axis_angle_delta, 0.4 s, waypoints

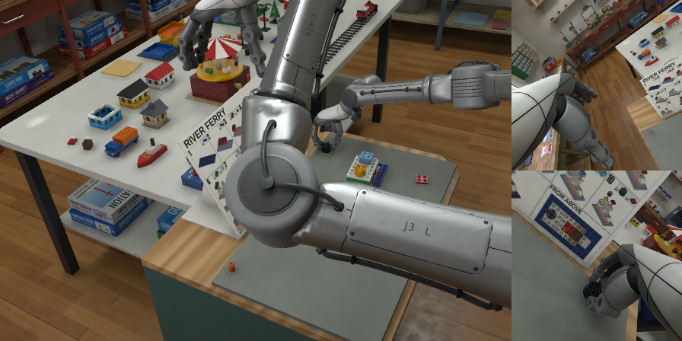R 709 -619 34, 0 0 -100, 100 2 0, 23, tips 16 32 133, 26 71 135, 7 71 135, -11 43 67. L 675 -5 599, 0 0 -100, -100 0 0, 104, tips 9 10 133, 25 -112 135, 6 -113 135, -11 -113 131. Base. Camera 293 661 957, 37 -71 -60, -90 -42 -6

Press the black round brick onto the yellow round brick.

right position: 0.1 0.1 0.1; rotation: -0.04 -0.80 0.60 1.0; gripper: 0.8; thumb: 0.3 2.7 -1.0; index: -0.3 -1.6 -0.5; middle: -0.1 -1.3 -0.5; ring: 0.0 0.1 -0.5
left position: -0.1 0.0 0.0; rotation: -0.83 -0.55 -0.08 0.1
base: 0.0 0.0 0.0
